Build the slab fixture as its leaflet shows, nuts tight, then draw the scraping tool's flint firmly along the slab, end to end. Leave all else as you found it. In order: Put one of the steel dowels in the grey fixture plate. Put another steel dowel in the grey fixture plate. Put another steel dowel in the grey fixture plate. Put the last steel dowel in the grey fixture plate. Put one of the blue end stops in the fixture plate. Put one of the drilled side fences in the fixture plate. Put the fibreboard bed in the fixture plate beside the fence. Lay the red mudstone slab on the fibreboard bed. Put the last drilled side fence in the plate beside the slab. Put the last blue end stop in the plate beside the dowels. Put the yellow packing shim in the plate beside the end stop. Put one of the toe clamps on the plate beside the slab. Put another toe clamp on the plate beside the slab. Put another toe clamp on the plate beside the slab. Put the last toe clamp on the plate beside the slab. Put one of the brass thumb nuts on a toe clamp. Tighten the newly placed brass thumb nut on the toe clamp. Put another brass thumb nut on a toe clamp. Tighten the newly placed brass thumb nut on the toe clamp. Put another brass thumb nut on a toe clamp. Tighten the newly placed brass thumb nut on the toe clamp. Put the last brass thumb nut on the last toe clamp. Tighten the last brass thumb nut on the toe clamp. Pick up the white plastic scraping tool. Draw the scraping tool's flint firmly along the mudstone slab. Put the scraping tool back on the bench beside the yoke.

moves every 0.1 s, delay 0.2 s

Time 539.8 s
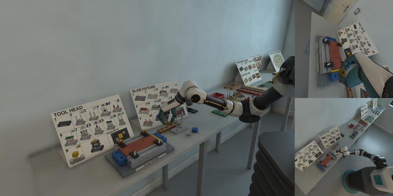C520 R523616479494599512400494503019t515528624i523563626m506562625r490543556l478542550e623598465

hold
hold
R493503496501494500500
R486508493503488499500
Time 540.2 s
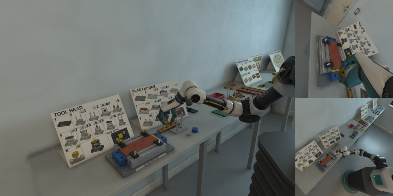C520 R523616479495599512400494503019t515528624i523563626m506562625r490543556l478542550e623598465

R481512491504484499500
R480512491504484499500
R480512491503484500500
R481512491503484500500
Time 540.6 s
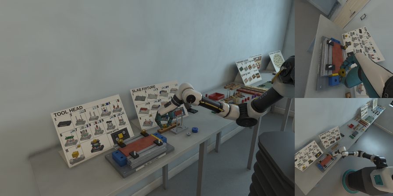C520 R517620477493599514401495487019t515528624i523563626m506562625r490543556l478542550e618601461

R484514492503485500500
R486515493503487500500t501515496i499490496m500494498
R492510495
R497503497501497501500
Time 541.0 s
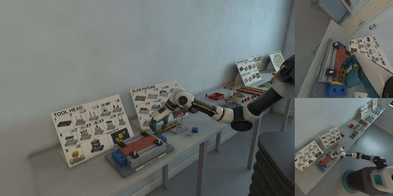C520 R510626474491598516406497466019t515528624i523563626m506562625r490543556l478542550e610603455

hold
hold
hold
hold
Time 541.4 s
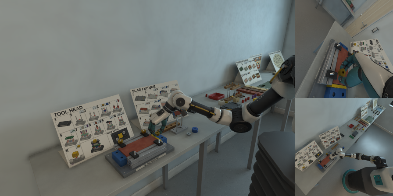C520 R508629473489598517408497461019t514528624i524562625m506562625r490543556l478542550e608603453

hold
R501497500
hold
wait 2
R504503494
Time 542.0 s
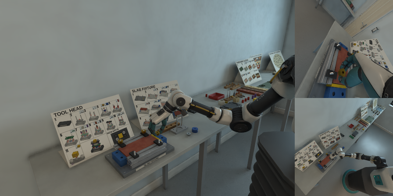C520 R509628473489598517408497461019t514528624i524562625m506562625r490543556l478542550e608603454

R506508491
R506511491
R504508494
R502505497
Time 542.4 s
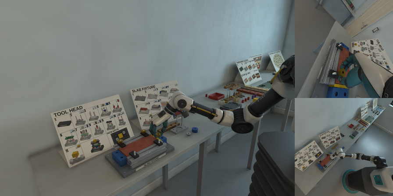C520 R510631471489598517408496461019t514528624i524562625m506562625r490543556l478542550e610604453

R501501498
hold
hold
hold
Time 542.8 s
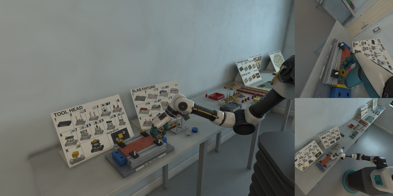C520 R511633471489598517408496462019t514528624i524562625m506562625r490543556l478542550e611606451

R500499499t503515496i498491497
R500501499
R500504499501500499500
R501505499
R501504498500500500500
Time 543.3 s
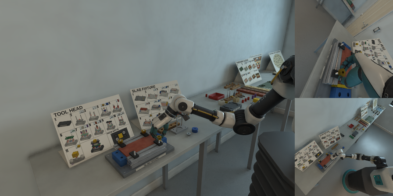C520 R511634471490598518408497462019t515528624i524562625m506562625r490543556l478542550e611606451

R501505499
R501505499
R501505498
R501503498
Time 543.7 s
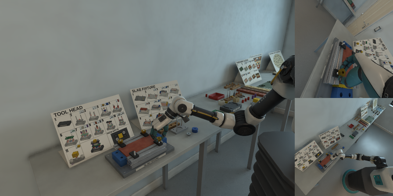C520 R511637471490598517408497462019t515528624i524562625m506562625r490543556l478542550e611606450

hold
hold
R502498498
hold
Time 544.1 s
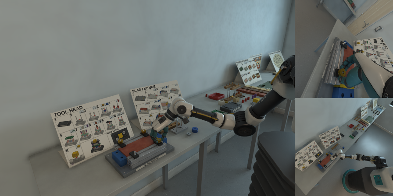C520 R510638471490598518408497462019t515528624i524563625m506562625r490543556l478542550e611607450

Rt502511497i499493498m500495498
Rt501504499i500498499m500498499
Rt500499500i500501500m500501500
Rt500497500i500503500m500503500
Rt500495500i500505500m500505500
Rt501492500i500509500m500510500r500500503l500498504
Rt501496500i500507500m500510499r500499504l500499503
Ri500504500m500505500r500498507l501498506
Rt500501500r500499504l501499503
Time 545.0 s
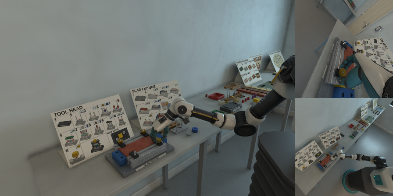C520 R511638471490598517408497462034t515521624i524571625m506570626r490542558l478541552e611607450

Rm500498500r500501503l500500502
Rr500500502l500500502
Rr500500502
hold
Rr500500502l501500502
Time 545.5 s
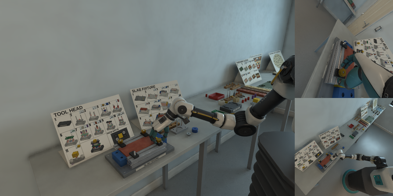C520 R511638471490598517408497462036t515521624i524573625m506572625r490541564l478539558e611607450

R500499499499500499500r500499501
R499499500495500497500r500499501
R499498501492500496500
R499498502491500495500
R500498501492500495500
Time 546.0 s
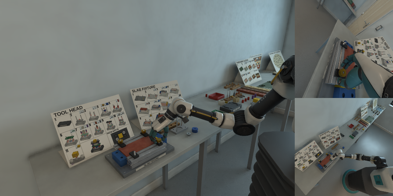C520 R511638471492599514408498462036t515521624i524573625m506572625r490540566l479539559e610606450

R500498501492500495500
R500498500493500497500
hold
hold
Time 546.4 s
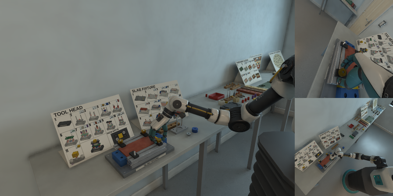C520 R511638471499600502408500462036t515521624i524573625m506572625r490540566l479539559e606603453

hold
R495497497
R490496494
R490496490
R494497487500500500500
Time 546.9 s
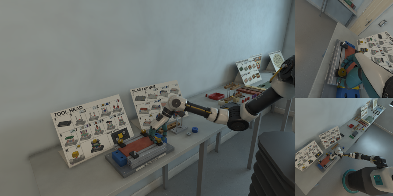C520 R510638471500600500408500462036t515521624i524573625m506572625r490540566l479539559e605602454

R494498485t501506499
R492497487t502509499
R488497491t502511499
R486498497t500512499
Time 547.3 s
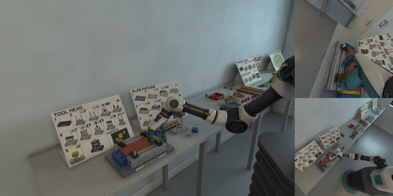C520 R508638467500600500408500462044t514514625i524573625m506572625r490540566l479539559e602603450

R487498504t498512499
R490498510t495510498
R495498515t493505499
R500499516
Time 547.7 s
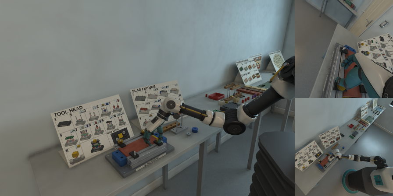C520 R503638465500600500408500462034t520523624i524573625m506572625r490540566l479539559e597602447

R506499514t494496501
R510499511t495493501
R513499505t496490501
R514499500t499488502
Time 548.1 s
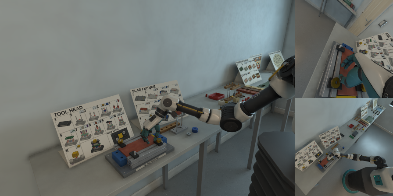C520 R501637470500600500408500462026t515532622i524573625m506572625r490540566l479539559e595599450

R514500494t501488502
R512500489t504489502
R507499485t506492501
R502499483t507497501
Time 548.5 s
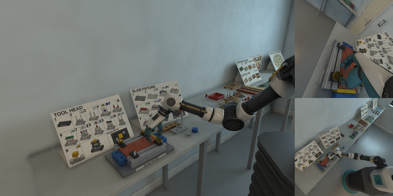C520 R506638472500600500408500462036t508521624i524573625m506572625r490540566l479539559e601601453

R496498485t507501500
R492498488t504505500
R488498493t503507500
R488499498t501508500
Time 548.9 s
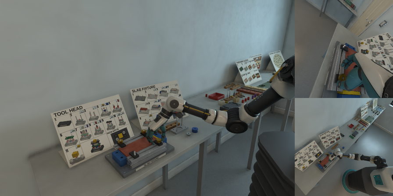C520 R507638466500600500408500462044t516513625i524573625m506572625r490540566l479539559e601603449

R489498505t499510499
R491498509t496510499
R495498514t493509499
R499499517t490505499
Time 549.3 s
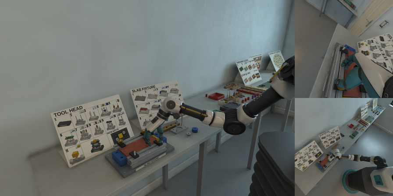C520 R503638466500600499408500462039t524518625i524573625m506572625r490540566l479539559e596601448

R505499517t488500500
R510500513t489494500
R514500507t491491501
R515499500t495488502
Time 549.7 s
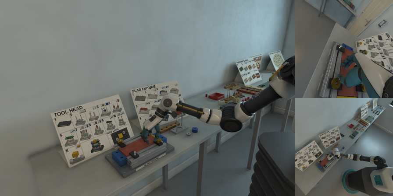C520 R501637470500600500408500462026t518532623i524573625m506572625r490540566l479539559e595600450

R514499493t499489502
R510498489t502492501
R505499486t505495501
R500499485t506498501
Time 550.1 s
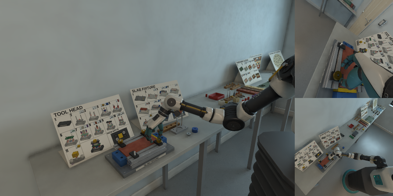C520 R507638471500600500408500462038t508520624i524573625m506572625r490540566l479539559e601601452

R496498486t507502500
R492498487t508506500
R489498492t506509500
R487498497t504512499
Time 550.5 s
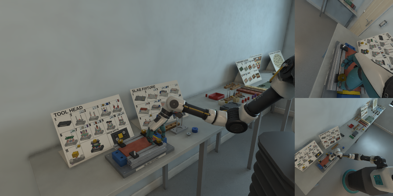C520 R507638467500600500408500462046t511512625i524573625m506572625r490540566l479539559e602603450

R488498504t501513499
R489498509t497513498
R494498515t494510499
R499499517t492505499
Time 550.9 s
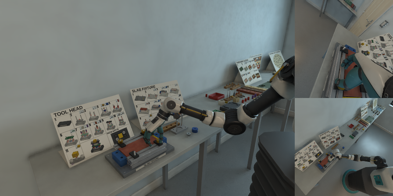C520 R504638465500600500408500462040t522518625i524573625m506572625r490540566l479539559e597602448

R505499516t491499500
R510499512t492494501
R513499507t493490502
R514499500t496487502
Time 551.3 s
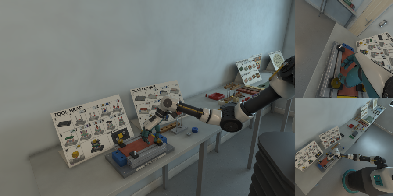C520 R501638470500600500408500462025t518533622i524573625m506572625r490540566l479539559e595600450

R513500494t499486502
R512500490t503487502
R507499486t506490502
R502499484t509495501
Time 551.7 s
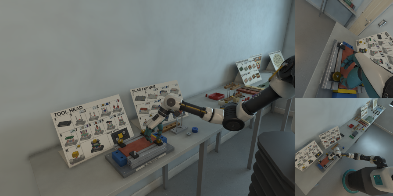C520 R506638472500600500408500462035t507522623i524573625m506572625r490540566l479539559e601601452

R496498485t508500500
R492498488t506504500
R489498494t504507500
R488499499t501508500
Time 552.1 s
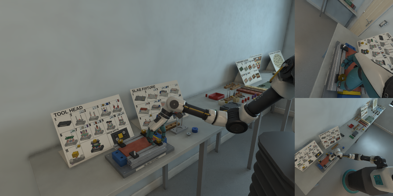C520 R507638467500600500408500462045t514512625i524573625m506572625r490540566l479539559e602603450

R489498505t498509499
R492498509t496507499
R495498514t493507499
R499498517
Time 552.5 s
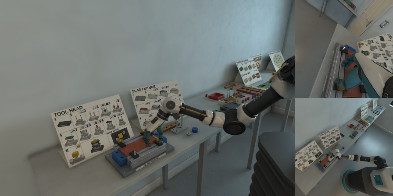C520 R503638465500600500408500462040t522517625i524573625m506572625r490540566l479539559e597602448

R504498517t489501500
R510499513t488495501
R514500507t490491501
R516500501t493487502
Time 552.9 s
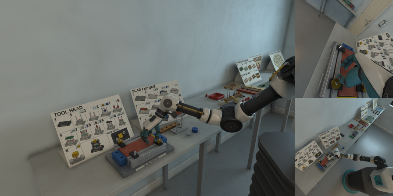C520 R501638470500600500408499462025t518532622i524573625m506572625r490540566l479539559e596599451

R515499494t497487502
R513499491t501488502
R512500493t504493501
R513501499t506497500
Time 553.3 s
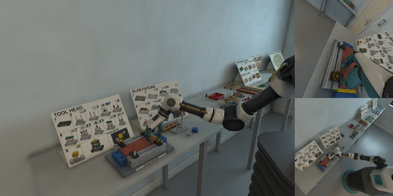C520 R506638472500600500408500462035t507523624i524573625m506572625r490540566l479539559e600601453

R509500502t505502500
Rt504505500
R501498499
hold
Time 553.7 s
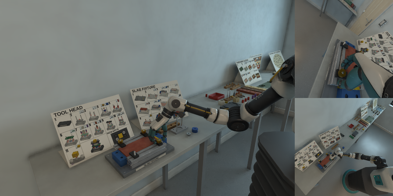C520 R510639471500600500408500462041t513516625i524573625m506572625r490540566l479539559e605602454

hold
R495497497
R490497494
R490497490
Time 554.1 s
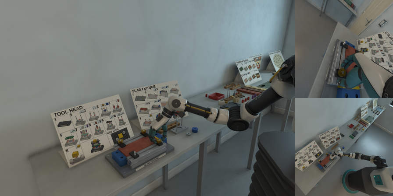C520 R510639471500600500408500462037t515521625i524573625m506572625r490540566l479539559e605602454

R495498487
R495498486t501505499
R492498487t503509499
R488498491t503511499
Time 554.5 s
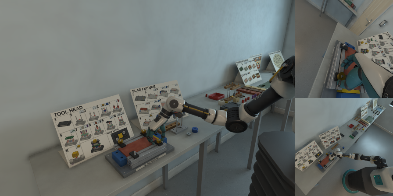C520 R508638468500600500408500462043t513514625i524573625m506572625r490540566l479539559e602603450

R486498497t501513498
R487498504t499513498
R490498510t496511498
R495498514t494506499
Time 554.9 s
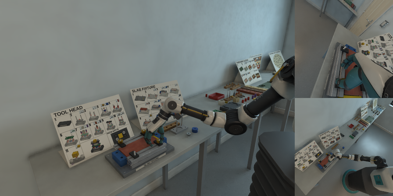C520 R504638465500600500408500462037t520520624i524573625m506572625r490540566l479539559e597602447

R500499516t493501500
R506499514t493496501
R510499510t495493501
R513498505t497491502
